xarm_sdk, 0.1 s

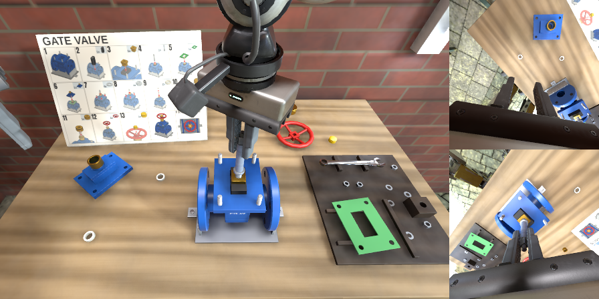R 343 -26 226, 0 0 -100, 54 84 0, 13. L 299 284 274, 1 0 -100, 64 -77 0, 37. Base. Head 0 49. Camera 118 0 476, 66 0 -75, 0 -100 0
right.set_servo_cartesian([343.1, -25.6, 226.5, 179.9, 0.2, 147.5])
right.set_gripper_position(100)
left.set_servo_cartesian([299.3, 283.9, 274.2, 179.9, -0.3, 39.9])
left.set_gripper_position(285)
base.move(0.0, 0.0, 0.0)
head.move(0.0, 48.7)

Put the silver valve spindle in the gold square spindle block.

right.set_servo_cartesian([343.0, -25.6, 224.6, 179.6, -0.1, 120.5])
right.set_gripper_position(57)
left.set_servo_cartesian([299.5, 283.9, 274.1, 179.9, -0.3, 39.9])
